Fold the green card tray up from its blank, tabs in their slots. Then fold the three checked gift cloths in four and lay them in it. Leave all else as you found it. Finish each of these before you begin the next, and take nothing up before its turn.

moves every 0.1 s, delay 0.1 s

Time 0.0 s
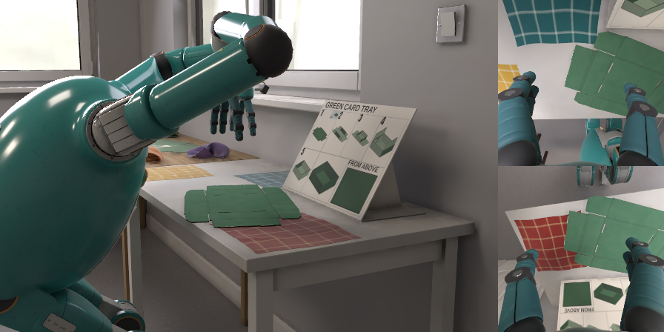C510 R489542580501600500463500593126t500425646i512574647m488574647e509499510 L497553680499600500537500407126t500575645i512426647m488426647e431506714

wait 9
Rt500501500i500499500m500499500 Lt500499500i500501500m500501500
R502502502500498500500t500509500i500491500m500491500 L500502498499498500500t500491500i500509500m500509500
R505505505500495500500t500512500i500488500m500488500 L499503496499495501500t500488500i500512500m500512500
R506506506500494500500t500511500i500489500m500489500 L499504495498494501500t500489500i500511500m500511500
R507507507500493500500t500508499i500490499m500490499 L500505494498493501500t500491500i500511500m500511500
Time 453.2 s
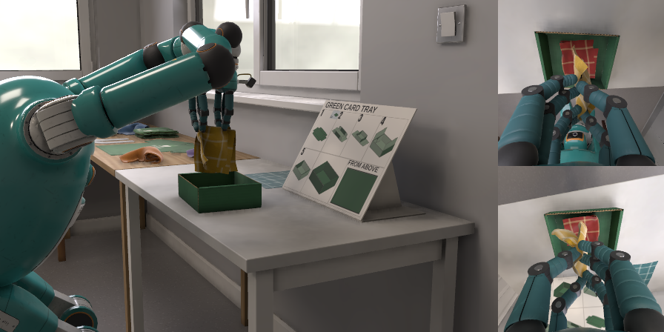C510 R470543627507600503466499594000t500490645i512504645m488503647e482506556 L484545633493600497534499406000t500501645i512487644m488492648e432500683

hold
hold
hold
hold
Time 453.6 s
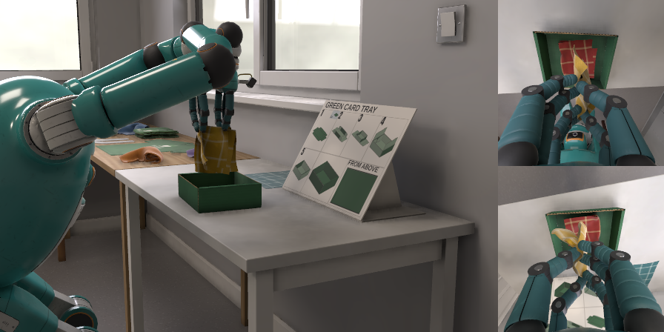C510 R470543627507600503466500594000t500490645i512504645m488503647e483506555 L484545632494600497534499406000t500501645i512487644m488492648e432500682

hold
hold
hold
hold
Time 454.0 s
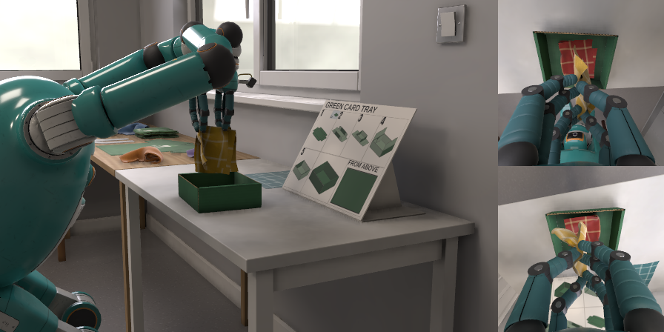C510 R470543627507600503466500594000t500490645i512504645m488503647e483506555 L484545632494600497534499406000t500501645i512487644m488492648e432500682

hold
hold
hold
R500503501 L500503501
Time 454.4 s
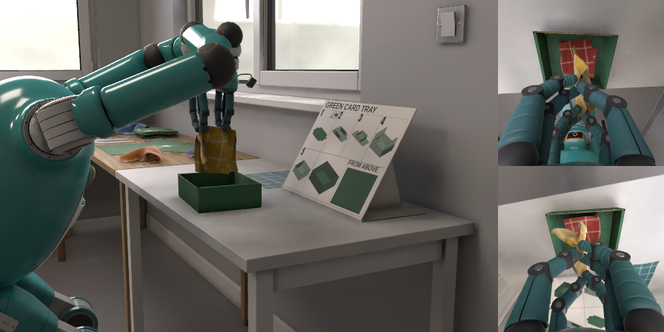C510 R470543627507600503466500594000t500490645i512504645m488503647e483506555 L484545632494600497534499406000t500501645i512487644m488492648e432500682

R500506502 L500506502
R500508503 L500508503
R500509503 L500509503
R499510502 L500511503
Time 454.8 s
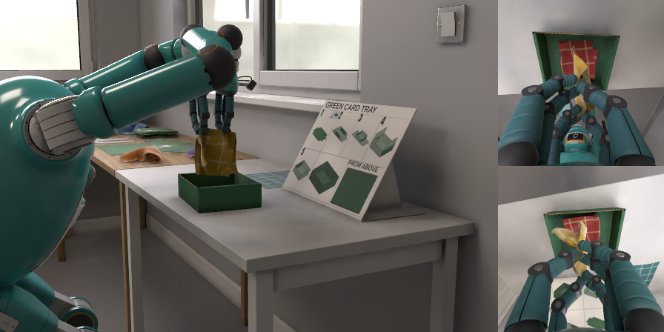C510 R470545627507600503466500594000t500490645i512504645m488503647e483507556 L484547633494600497534499406000t500501645i512487644m488492648e432501683

R499512501 L500512502
R500513500 L500512500
R501513499499500500500 L501513499499500499500
R501514498498500499500 L501515498498500499500
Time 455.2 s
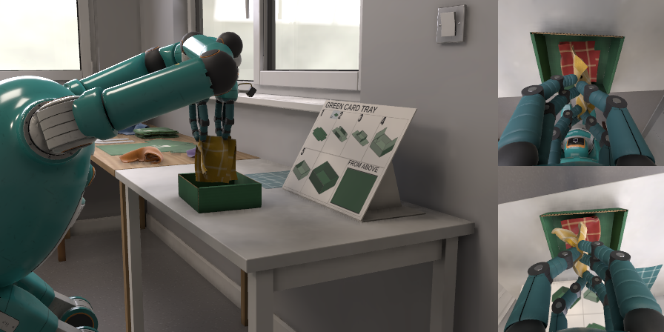C510 R470550628507600503466500594000t500490645i512504645m488503647e484509556 L484552633494600497534499406000t500501645i512487644m488492648e433503685

R501514497498500499500 L501514497497500499500
R501511496497500499500 L502511496497500499500
R502508495496500499500 L502508495497500499500
R502506494496500498500 L502505494496500499500
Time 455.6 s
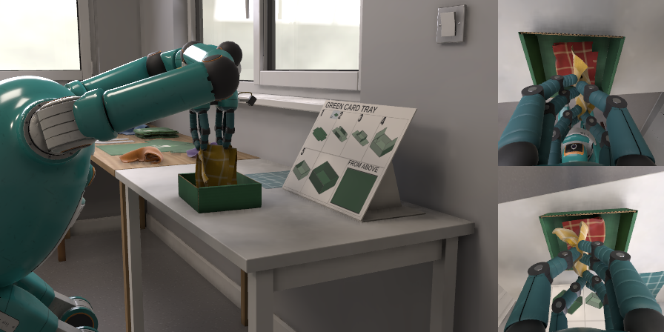C510 R470556627508600499466503594000t500490645i512504645m488503647e485512556 L485558632495600493534495406000t500501645i512487644m488492648e433506687

R503505492496500498500 L503504493495500498500
R503504491495500498500e498493499 L504504491495500498500
R504503491495500498500e497490499 L504503491495500498500
R503502491496500499500e497490498 L503502491496500498500
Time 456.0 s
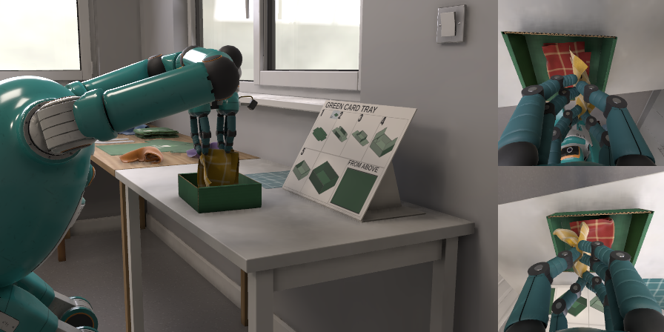C510 R471558623511599493466510594000t500490645i512504645m488503647e484511556 L486560629497599487534489407000t500501645i512487644m488492648e434508688

R503503491496500499500e498493498 L502503492496500498500
R503502492496500498500 L503503492496500499500
R503503493496500498500 L503503494496500499500
R502503494496500499500e498496502 L503502494496500498500
